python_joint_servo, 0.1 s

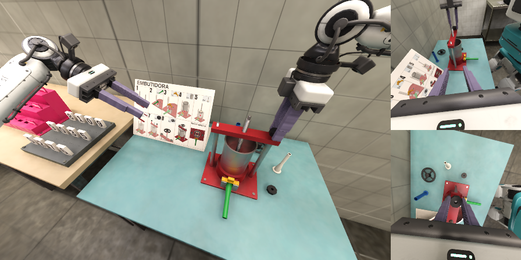R joints 124 47 -111 102 -67 91 154, 445 -237 285, 0 0 -100, -97 23 0, 34. L joints 72 51 -49 79 -55 92 -62, 499 182 328, -7 -82 -57, -100 9 0, 45. Torso joints 347. Base. Camera 153 3 561, 73 2 -68, 3 -100 0
right.servo_j([2.168, 0.826, -1.935, 1.772, -1.164, 1.583, 2.680])
right.gripper.move(0.034)
left.servo_j([1.261, 0.887, -0.854, 1.380, -0.962, 1.601, -1.077])
left.gripper.move(0.045)
torso.move(0.347)
base.move(0.000, 0.000, 0.000)

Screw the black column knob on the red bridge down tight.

right.servo_j([2.168, 0.829, -1.935, 1.774, -1.166, 1.582, 2.675])
right.gripper.move(0.054)
